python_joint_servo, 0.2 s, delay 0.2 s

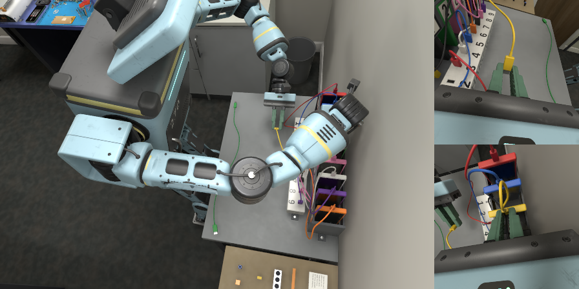R joints 95 5 -84 57 100 -67 -43, 572 74 198, 0 50 -87, 100 0 0, 11. L joints 71 52 -90 106 124 -30 -76, 389 84 91, 0 -86 -50, -100 0 0, 14. Torso joints 492. Base. Camera 430 -486 1025, -23 44 -87, 97 20 -16
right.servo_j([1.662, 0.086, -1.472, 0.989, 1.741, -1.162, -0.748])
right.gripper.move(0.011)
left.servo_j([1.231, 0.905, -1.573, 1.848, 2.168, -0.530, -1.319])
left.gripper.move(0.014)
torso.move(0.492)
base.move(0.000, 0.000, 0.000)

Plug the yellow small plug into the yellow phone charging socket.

right.servo_j([1.650, 0.080, -1.474, 0.976, 1.734, -1.156, -0.757])
right.gripper.move(0.000)
left.servo_j([1.231, 0.904, -1.572, 1.846, 2.169, -0.532, -1.320])
left.gripper.move(0.000)
